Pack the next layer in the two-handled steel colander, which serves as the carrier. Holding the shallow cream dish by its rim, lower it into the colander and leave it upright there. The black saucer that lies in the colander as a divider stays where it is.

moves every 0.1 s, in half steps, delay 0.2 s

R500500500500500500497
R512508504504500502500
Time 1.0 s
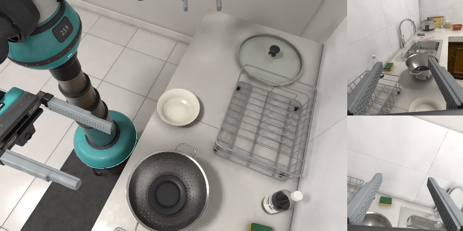C562 R476581279593514467470480407080e394632280 L523614393500514401400505500080e472649466

R533522509512502506491
R551540518521504510500
R561558528528506512495
R562572540531506513500e558500503
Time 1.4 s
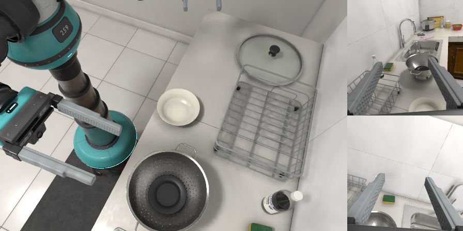C562 R482586281592521467469487406071e396629278 L523614393500514401400505500080e472649466

R556580549532506514494e568516514
R548586555533506516500
R537588560533506516494
R527590564533506516500e541524520
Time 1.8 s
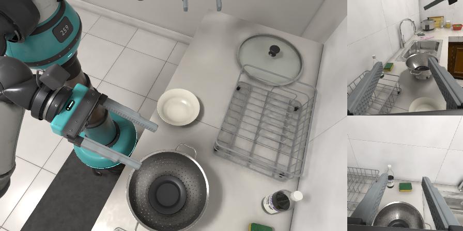C562 R495605293586541471464509407056e409631281 L523614393500514401400505500080e472649466

R519592567533506516494e524516513
R511592565535506515500e511516512
R505592567535506515494e505518511
R501592568533504516500e508528519
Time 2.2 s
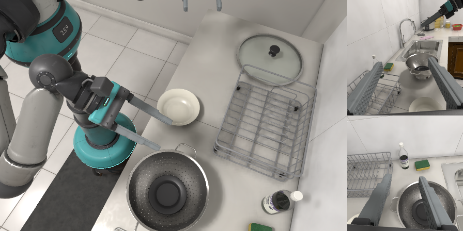C562 R499623306580556478458525413048e416635284 L523614393500513401400505500080e472649466

R496592568533504516494e508542529
R492592569535506515500
R489592568535506515500
R487592570533506516500
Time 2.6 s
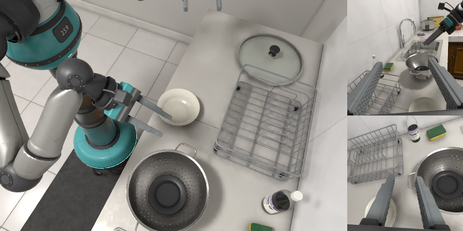C562 R498643321572569490451541423036e417644290 L523614393500513401400505500080e472649466

R485592569533506516500
R481592567533506516500
R478590564533506516497
R481586560532506514497
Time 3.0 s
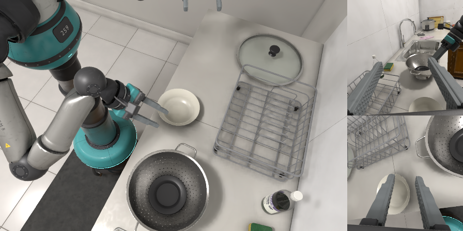C562 R494663336563578506442552437036e412655299 L523614393500514401400505500080e472649466

R482582554529504514500
R482572544525504512500
R483562536521504510500
R486552529517504507500
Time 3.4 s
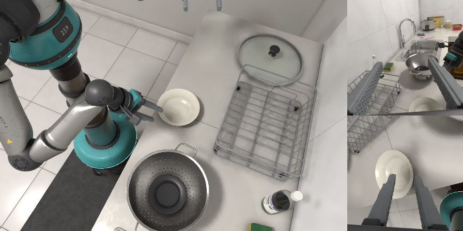C562 R490681348555581521434557452033e404662306 L523614393500514401400505500080e472649466

R490538521515502507500
R495524511509502503500
R498510504
hold
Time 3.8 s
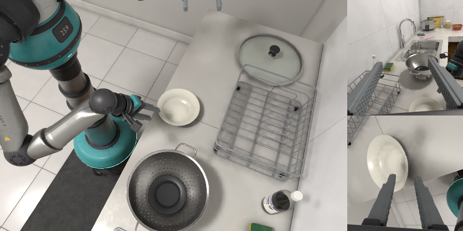C562 R488690352552581529430559460033e399664310 L523614393500514401400505500080e472649466

hold
R501502502
R507516507
R516532516501498502500
R522542521
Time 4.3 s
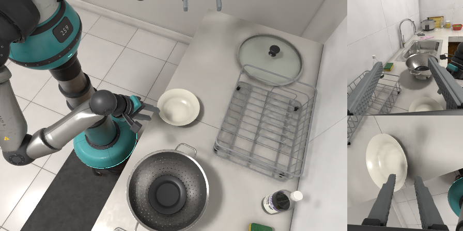C562 R489691353552581529430559460033e399665311 L523614393500513401400505500080e472649466

R525546522
R524544520
R523538516
R520530511
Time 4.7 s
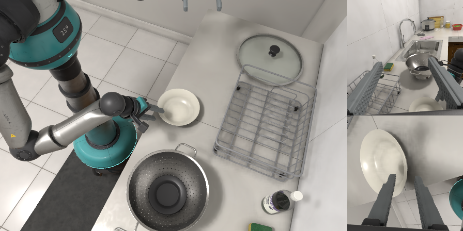C562 R493700357551581530430559460033e402667316 L523614393500513401400505500080e472649466

R513522508
R506512505
hold
hold
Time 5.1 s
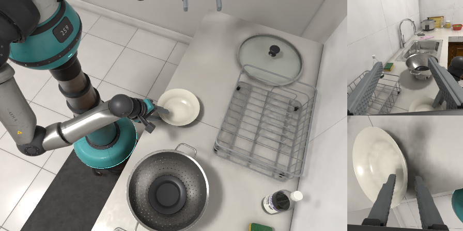C562 R497706360551581530430559460033e404668318 L523614393500513401400505500080e472649466

hold
R500500500498500501467
hold
hold
hold
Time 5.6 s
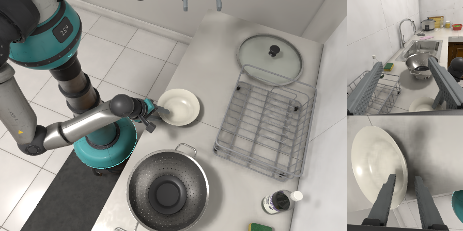C562 R497706360551581529430558460027e404668318 L523614393500513401400505500080e472649466

hold
R499500498
R499502498
hold
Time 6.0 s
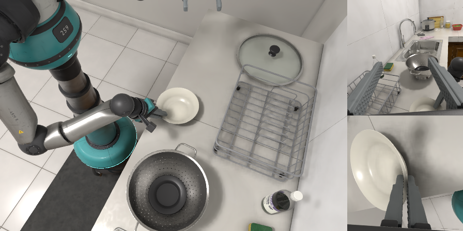C562 R497706360551581529430559460006e404668318 L523614393500513401400505500080e472649466

hold
hold
R500484500
R500466500
R503448501
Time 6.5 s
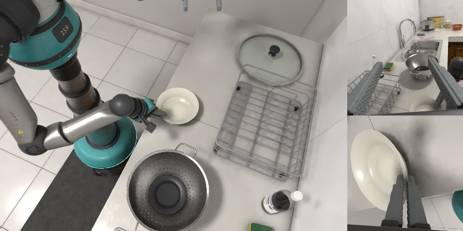C562 R496705360550581529429558460005e405668318 L523614393500513401400505500080e472649466

R501444502502500499500
R501462502
hold
R500498500
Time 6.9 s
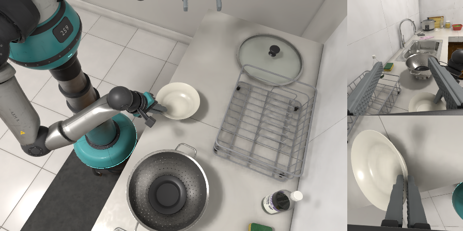C562 R497695360550581529429558460005e407667317 L523614393500513401400505500080e472649466

hold
R499496498
R500476493
R500452486
R496430473500506500500
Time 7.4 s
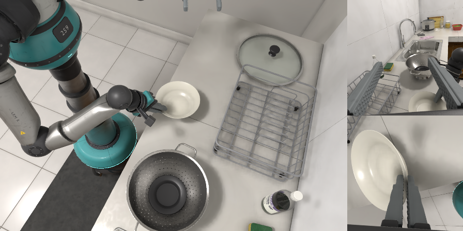C562 R497691359551581529430559460005e408667316 L523614393500513401400505500080e472649466

R494420460502514499500e519482475
R493422444503526501500e515482473
R491430431503534501500e511484478
R490444419501536502500e502484474
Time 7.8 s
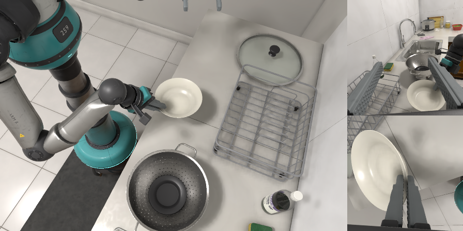C562 R495675348554581523424559471005e412664311 L523614393500513401400505500080e472649466

R488456409501536502500e491470452
R486468403503538501500e480470450
R485478398503538501500e469470451
R485490398501538502500e463468453
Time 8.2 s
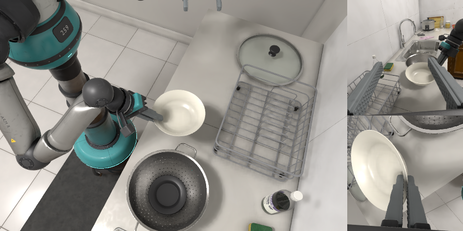C562 R493666331557581510419558491005e410659303 L523614393500513401400505500080e472649466

R484496397501536502500e462474466
R484504404501534502500e463486482
R487508414500532500500e468492488
R488512426500528500500
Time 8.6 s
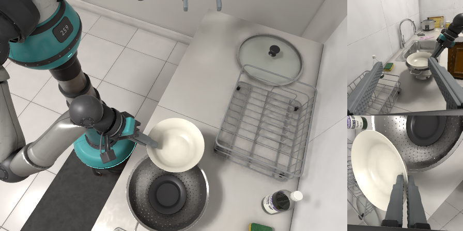C562 R489666307557582494419557517005e402653295 L523614393500513401400505500080e472649466

R489514439500522500500
R493512451500518500500
R495512465500514500500
R497506482500508500500
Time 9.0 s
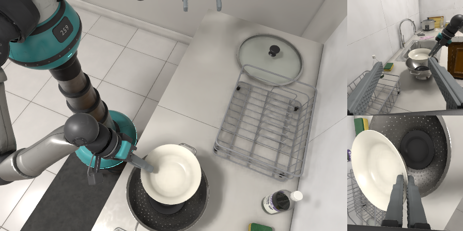C562 R488668294555582485423557530005e397652294 L523614393500513401400505500080e472649466

R499502496
R500500500
hold
R500502500
R504518495501498502500
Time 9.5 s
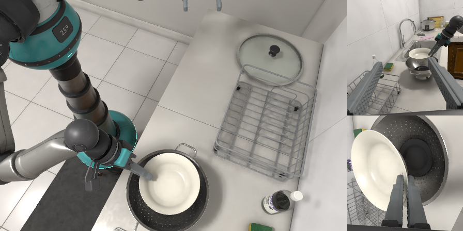C562 R487669293554582484424556531005e397653294 L523614393500513401400505500080e472649466

R508538490502498506500
R506554491502498510500
R502558496502500510500
R499560498502500510500
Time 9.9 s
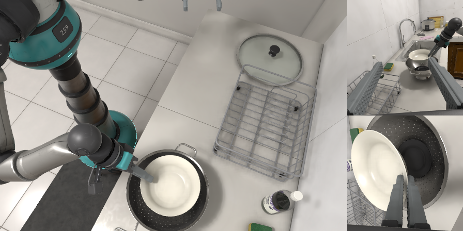C562 R488675291551584485421553531005e397653295 L523614393500513401400505500080e472649466

R497560499503498508500
R498552501502498506500
R498542501
R500530500
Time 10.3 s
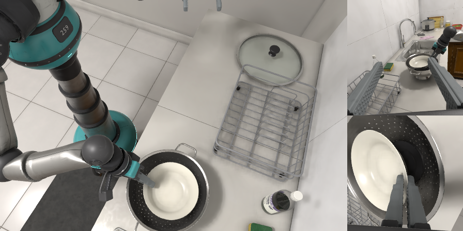C562 R488688291545588488417547532005e397656297 L523614393500514401400505500080e472649466

R500520500
R500510500
hold
hold
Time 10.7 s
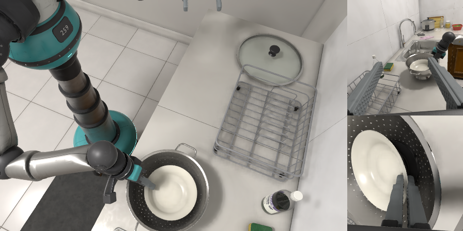C562 R488694291545589488417546531005e396657299 L523614393500514401400505500080e472649466

hold
R500500500500500500510
R500500500500500500508
hold
hold
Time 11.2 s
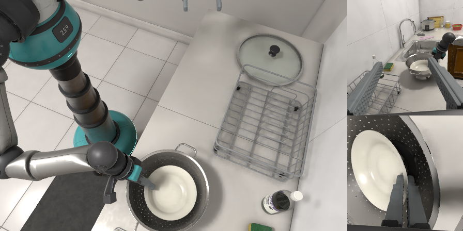C562 R488694291544589488417546531013e396657299 L523614393500513401400505500080e472649466

R497502499502500506504
R494504502504500517500
R492506503506500523505
R491506501508500526500
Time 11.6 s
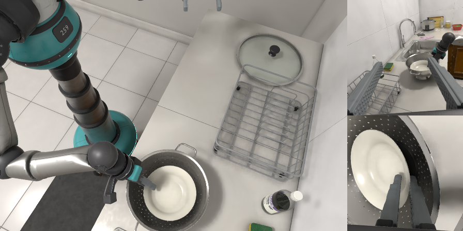C562 R487695291539591489415541532017e398656298 L523614393500513401400505500080e472649466

R488492501505500521500
R488466504502500510500
R488440504499500496500e488472469
R490420502495500482500e468468464
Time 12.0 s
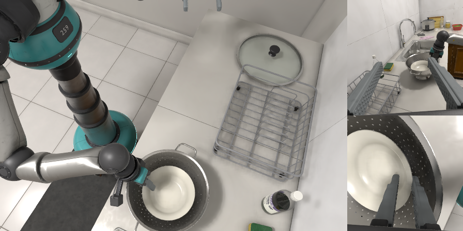C562 R485692292526596492410527533021e405654297 L523614393500513401400505500080e472649466

R490414502493500473512
R491412504494500470500
R491420504493500473513
R488432504494500477500
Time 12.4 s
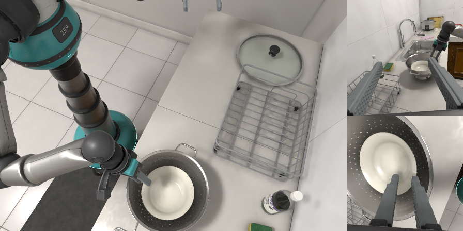C562 R483674292543590488416544532033e397649291 L523614393500513401400505500080e472649466

R490452502496500483500
R494478499
hold
R500502500500500500500
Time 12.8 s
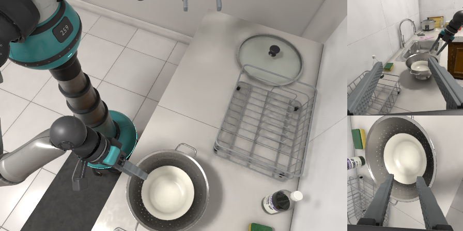C562 R481663293554583485423555530040e391647289 L523614393500513401400505500080e472649466

hold
hold
hold
hold
